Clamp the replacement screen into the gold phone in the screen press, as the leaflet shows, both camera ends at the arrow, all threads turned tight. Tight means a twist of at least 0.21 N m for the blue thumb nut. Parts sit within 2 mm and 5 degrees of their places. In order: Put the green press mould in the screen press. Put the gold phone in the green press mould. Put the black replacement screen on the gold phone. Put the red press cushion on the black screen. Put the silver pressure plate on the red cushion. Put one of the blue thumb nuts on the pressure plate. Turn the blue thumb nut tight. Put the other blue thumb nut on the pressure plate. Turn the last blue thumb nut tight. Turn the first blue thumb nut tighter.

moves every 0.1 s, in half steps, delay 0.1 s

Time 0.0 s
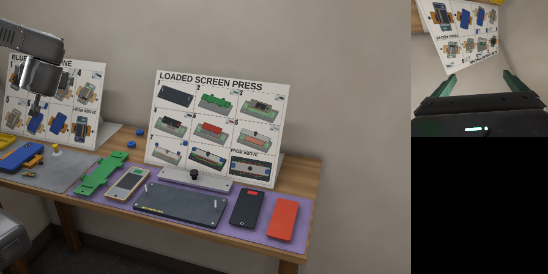C531 R385593488464530588410464476110e350504408

hold
B498496500
B494485500
B489471501
B484459501
B481452501
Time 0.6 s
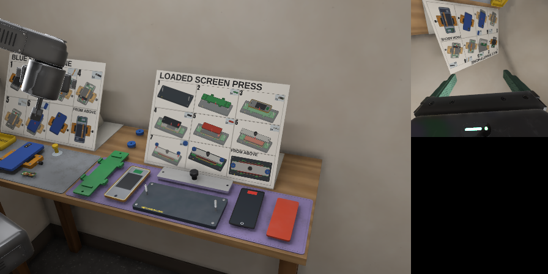C531 R392593479464530588410464475110e357504398

B480448500
B480449501
R500500500 B482454501
B485463501
B490475500
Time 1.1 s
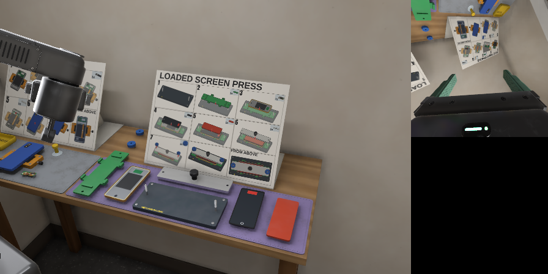C531 R407592455464530588410464475110e372504375

B496489500
hold
hold
hold
hold
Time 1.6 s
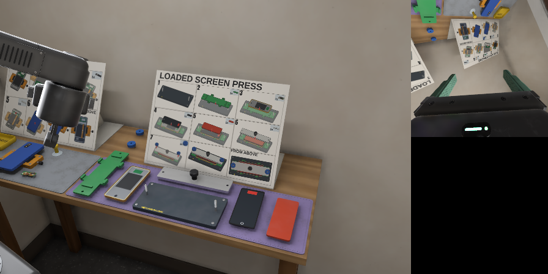C531 R408593453464530588410464475110e374504373

hold
hold
R494500498498494490460
R490500496495488482500
R487500497493484475500
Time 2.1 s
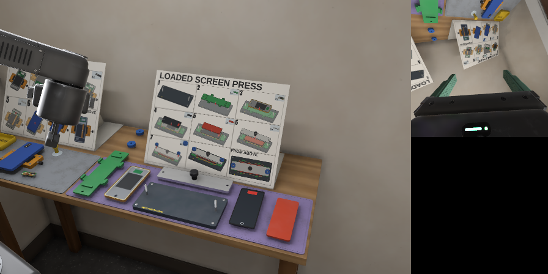C531 R407593452462534586409470472110e372504372

R486502495494482471500
R487502494492480469500
R489502491492480469500
R491502492495480469500
R492502493495478469500
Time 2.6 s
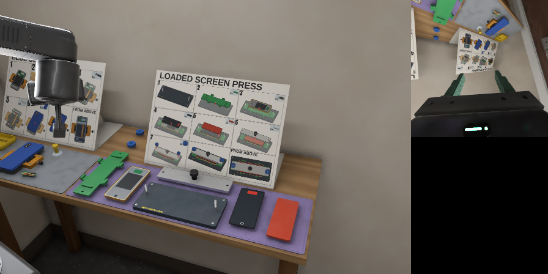C531 R404593451459551576410494456070e366504368

R495502493495478469500
R498502493495478469500
R498500493497478470500
R501500493497476470500
R502502494497476470500
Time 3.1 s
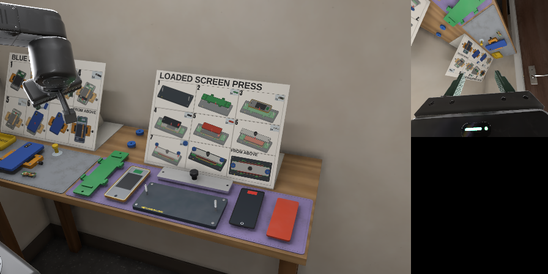C531 R404594449461565565424517437070e363504365

R502502494497476470500
R504502495498476472500
R505502497498476472500
R507502498498476472500
R507502498498474472500
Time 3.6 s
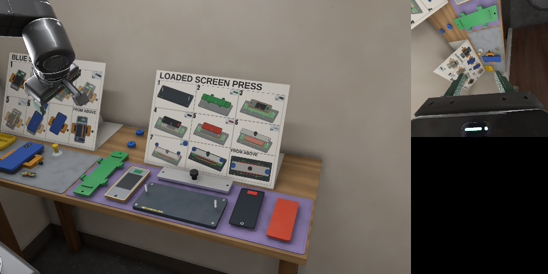C531 R405594448466576555448534422070e362504363

R510502498498474472500
R510502501501474472500
R509502502501474472500
R510500501500474473500
R511500502500474473500
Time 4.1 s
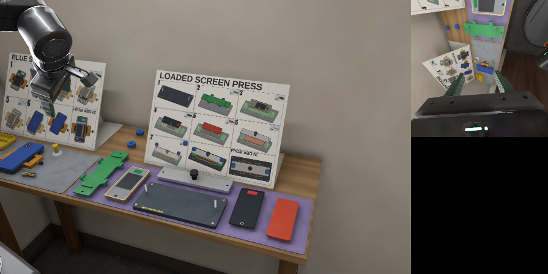C531 R408595448475584548480544412070e362504362

R512502505500474473500
R510502506500474473500
R512502508501474474500
R513502509501474474500
R512502511500472473500
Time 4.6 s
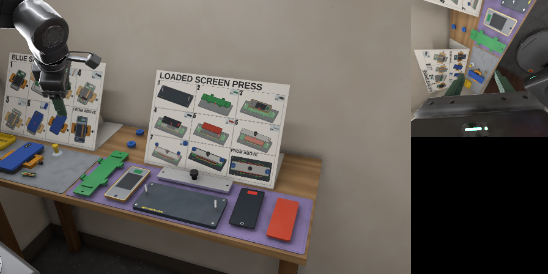C531 R411595450485589543513545412070e363504362

R511502512500472473500
R511502512501472474500
R509502514501472474500
R508502515501474474500
R508502515501474474500
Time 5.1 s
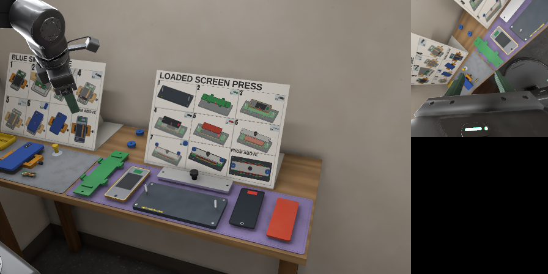C531 R414596453496591541547538420070e364504363

R508502518501472474500
R507500519501472474500
R507500519503472476500
R506502521503472476500
R504502522501472474500
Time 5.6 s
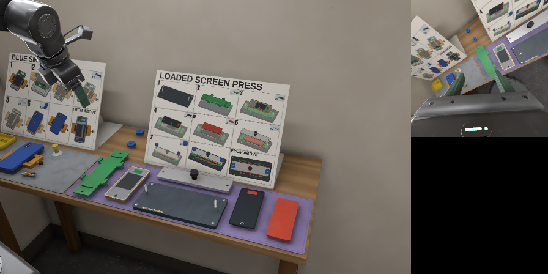C531 R416596459507590543574525438070e365504364

R502502523501472474500
R502500523503472476500
R502500523501474477500
R500500521501476477500
R498502517501480480500
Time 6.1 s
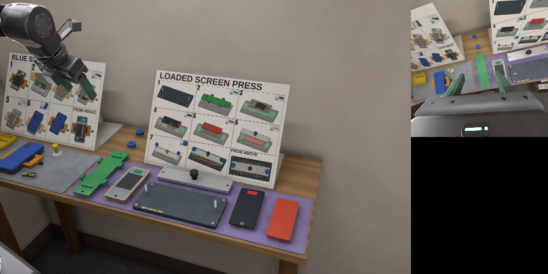C531 R416597465515587547591506459070e366504366

R498502514502484486500
R499500510501490493500
hold
hold
hold
R500502497
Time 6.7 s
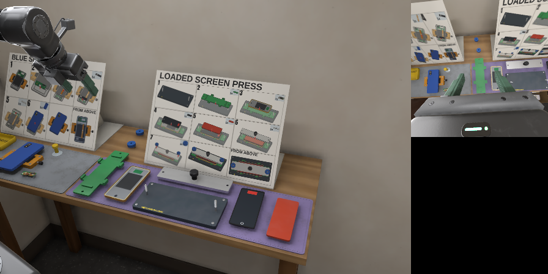C531 R416597467517585549594500467070e367504367

R500512497e498512499
R500524500e500526500
R500534500e500538500
R500542500e502540501
R500550500e502540504
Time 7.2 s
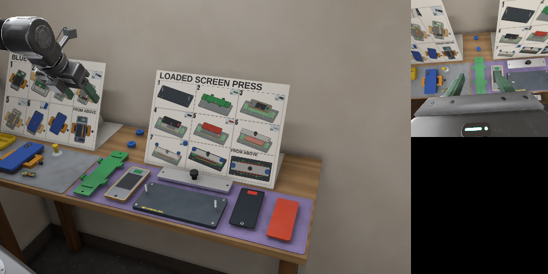C531 R416605467517585549594500467070e367511367

R500550500e502540504
R500544500e500540500
R498540499e500540500
R498536499e500540497
R500536500e498540499
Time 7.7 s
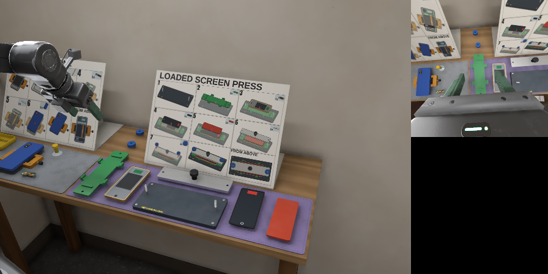C531 R416617467517585549594500467070e367522367

R500540500e500540500
R501542498e500540500
R501540498e500540500
R500536500e498540499
R500536500e498540499
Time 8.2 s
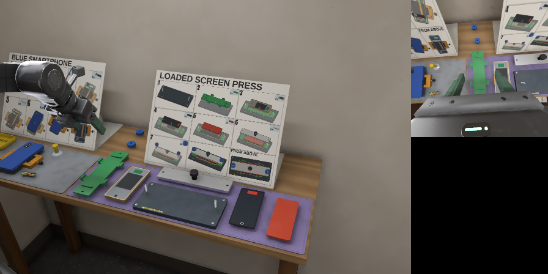C531 R416628467517585549594500467070e367533368

R500540500e500540500
R500542500e500540500
R500536500e500540497
R498526499e497540492
R498514499e498526493
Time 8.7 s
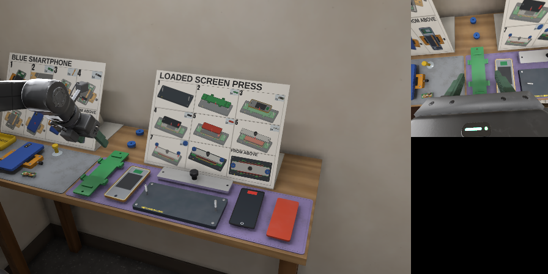C531 R416638467517585549594500467070e367544367

hold
hold
hold
hold
hold
R500522506
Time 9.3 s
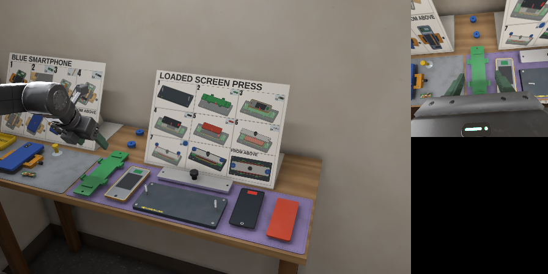C531 R416638467517585549594500467070e366545367

R502544513
R501554517500502500500
R500554516
R500554516
R501556514
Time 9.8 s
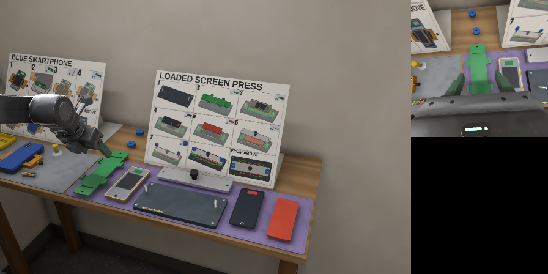C531 R416651471518585549594500466070e370546379

R502554515
R501550514
R501544508500502500500
R500534503500502500460
R500520500500500500460
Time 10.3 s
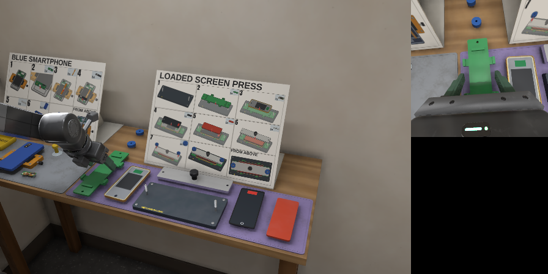C531 R416664474518586549594500465070e374548391

R501506498500500500460
hold
hold
R501500498500500500460
R501500498500500500490
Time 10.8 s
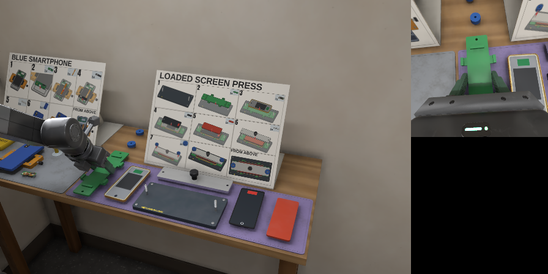C531 R416666474518586549594500465055e374548392

R498498499500500500490
R498498499500500500490
hold
hold
R501470498
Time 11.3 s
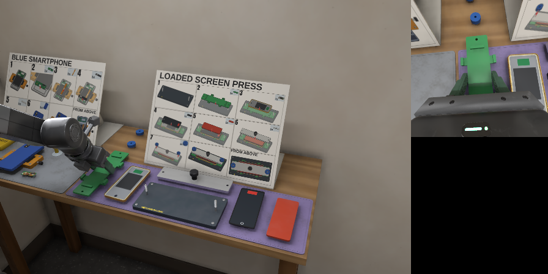C531 R416666474518586548594500465055e374548392

R507440495501504498500
R524436484500516500500
R541448475500528500500
R550470470500534500500
R555488468500538500500
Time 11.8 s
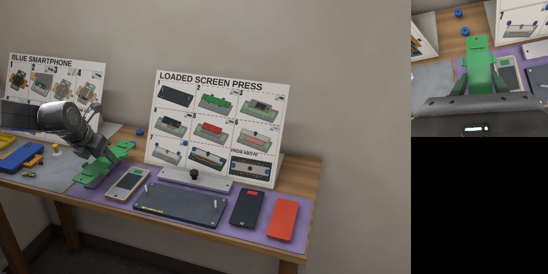C531 R424653470526585545586500449055e371546381

R556500466500538500500
R553500467501538498500
R553500467500538497500
R553498467498538499500
R553498467500536500500
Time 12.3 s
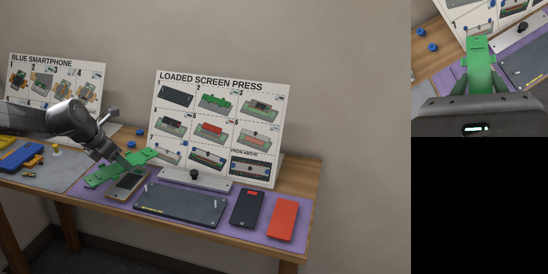C531 R440653461541586532562500421055e374546383

R553498467500536500500
R552500465500538500500
R552500465500538500500
R552498465498538499500
R550498464498538499500
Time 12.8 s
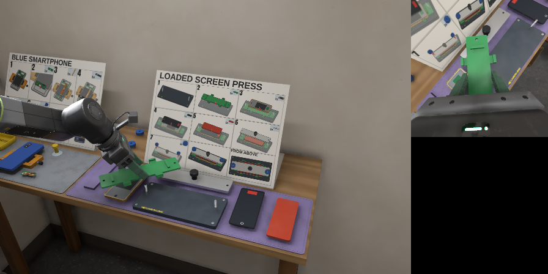C531 R454653452549586516530500405055e378547387

R549498466501536498500
R549498466501536498500
R549500466500538500500
R549498466500538500500
R549498466498536499500
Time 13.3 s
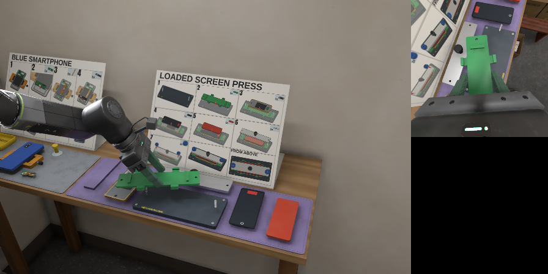C531 R468653443551586498495501400055e384549393

R545498467498534499500
R539500470500530500500
R532500475500526500500
R523504483500520500500
R513508488498512499500
